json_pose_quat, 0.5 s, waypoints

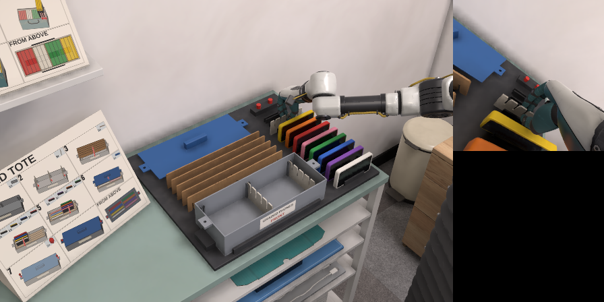R 416 -644 62, 5 -9 -99, 51 -86 11, 10, tips 15 34 124, 23 59 125, 6 59 125, -10 40 66, -21 39 60. Base. Camera 692 678 1106, -4 -74 -67, -100 7 -1
{"arm": {"position": [0.416, -0.644, 0.062], "rotation": [0.052, 0.963, 0.264, 0.013], "gripper": 0.010, "thumb": [0.015, 0.034, 0.124], "index": [0.023, 0.059, 0.125], "middle": [0.006, 0.059, 0.125], "ring": [-0.010, 0.040, 0.066], "little": [-0.021, 0.039, 0.060]}, "base": [0.000, 0.000, 0.000]}

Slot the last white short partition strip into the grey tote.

{"arm": {"position": [0.416, -0.644, 0.061], "gripper": 0.000, "thumb": [0.015, 0.041, 0.124], "index": [0.023, 0.052, 0.125], "middle": [0.006, 0.050, 0.125]}}
